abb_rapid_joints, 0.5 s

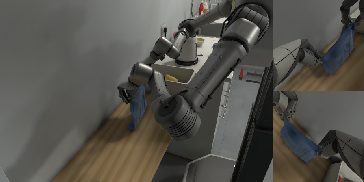R joints 50 33 -79 117 18 -75 81, 540 19 200, -3 8 -100, 95 31 0, 0, tips 18 49 133, 18 63 136, 6 57 134, -11 55 131. L joints 26 60 -55 126 25 -58 59, 541 221 201, -2 -8 -100, -96 29 0, 0, tips 17 -43 135, 25 -56 136, 7 -55 136, -11 -51 132. Torso joints 927. Camera 139 1014 818, 35 -77 -54, -92 -38 -6
T_ROB_R: MoveAbsJ [49.7,33.3,-78.7,117.1,18.0,-75.0,81.3], vmax, fine, tool0;
T_ROB_R: g_MoveTo 0.0;
T_ROB_R: Set_thumb [18.3,48.5,132.9];
T_ROB_R: Set_index [18.0,63.1,136.1];
T_ROB_R: Set_middle [5.8,56.6,133.7];
T_ROB_R: Set_ring [-11.0,54.5,131.3];
T_ROB_L: MoveAbsJ [26.3,60.3,-55.4,126.0,25.2,-58.2,59.0], vmax, fine, tool0;
T_ROB_L: g_MoveTo 0.0;
T_ROB_L: Set_thumb [17.2,-43.3,135.2];
T_ROB_L: Set_index [25.3,-55.6,136.2];
T_ROB_L: Set_middle [6.8,-55.5,136.4];
T_ROB_L: Set_ring [-11.3,-51.0,131.7];
Set_torso [927.4];

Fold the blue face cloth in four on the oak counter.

T_ROB_R: MoveAbsJ [46.0,32.6,-80.8,117.9,13.1,-75.6,82.7], vmax, fine, tool0;
T_ROB_R: Set_thumb [21.1,76.4,118.2];
T_ROB_R: Set_index [21.0,40.4,126.7];
T_ROB_R: Set_middle [6.0,50.5,131.0];
T_ROB_L: MoveAbsJ [21.4,59.6,-56.0,126.8,19.8,-57.1,59.9], vmax, fine, tool0;
T_ROB_L: g_MoveTo 0.3;
T_ROB_L: Set_thumb [21.8,-79.9,116.7];
T_ROB_L: Set_index [19.9,-33.8,125.9];
T_ROB_L: Set_middle [6.1,-43.2,130.2];
